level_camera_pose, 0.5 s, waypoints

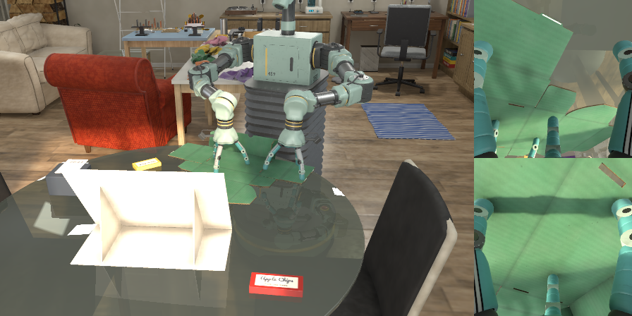R -55 747 1603, 0 100 0, 44 0 90, 142, tips 0 -82 147, 71 41 147, -71 41 147. L 173 712 1472, -9 99 -8, 47 -3 -88, 142, tips 0 82 146, 71 -41 146, -71 -41 146. Base. Camera 762, -1 41 91, 100 2 0
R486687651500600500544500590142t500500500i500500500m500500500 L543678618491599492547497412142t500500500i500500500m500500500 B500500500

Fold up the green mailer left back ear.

R486691651500600500544500590133t500505502i481490506m515491505 L529677594482595476574497433142
